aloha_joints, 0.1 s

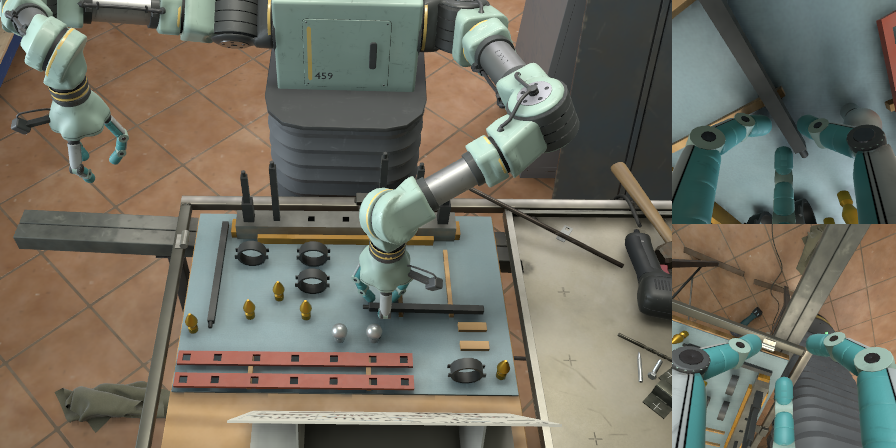R joints 142 72 -120 109 -117 130 -5, 376 -424 245, 0 0 -100, -99 10 0, 46, tips 0 -31 147, 27 16 147, -26 15 147. L joints 106 19 -119 94 -98 78 50, 511 77 49, 0 0 -100, 100 6 0, 28, tips 0 22 146, 19 -11 147, -19 -11 147. Torso joints 386. Base. Camera 1276 20 1186, -64 -2 -77, -4 100 0
[1.847, 0.325, -2.072, 1.641, -1.702, 1.357, 0.869, 0.19, 0.000, 0.022, 0.146, 0.019, -0.011, 0.147, -0.019, -0.011, 0.147, 2.472, 1.257, -2.096, 1.909, -2.036, 2.269, -0.093, 0.32, 0.000, -0.031, 0.147, 0.027, 0.016, 0.147, -0.026, 0.015, 0.147, 0.386, 0.000, 0.000, 0.000]

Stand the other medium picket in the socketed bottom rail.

[1.843, 0.324, -2.075, 1.640, -1.703, 1.353, 0.827, 0.14, 0.000, 0.018, 0.146, 0.015, -0.009, 0.147, -0.015, -0.009, 0.147, 2.472, 1.257, -2.096, 1.909, -2.036, 2.269, -0.093, 0.32, 0.000, -0.032, 0.147, 0.026, 0.016, 0.147, -0.026, 0.016, 0.147, 0.386, 0.000, 0.000, 0.000]
